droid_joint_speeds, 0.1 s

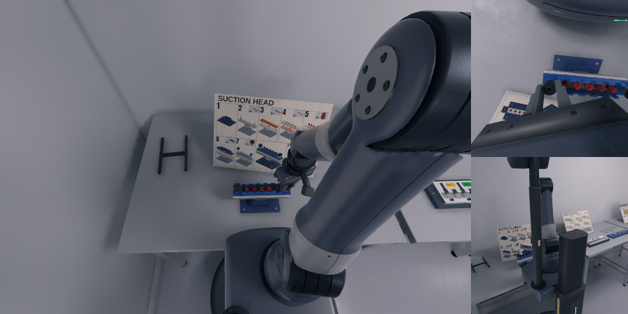R joints 8 17 128 0 35 150, 306 -36 126, 0 0 -100, -38 93 0, 25. Torso joints 590. Base. Head -2 56. Camera 11 151 744, 56 -2 -83, -3 -100 0

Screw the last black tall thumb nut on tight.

[-0.01, 0.01, -0.01, -0.01, 0.03, -0.01, 0.64, 0.000, 0.000, 0.000, 0.00, 0.00, 0.00]
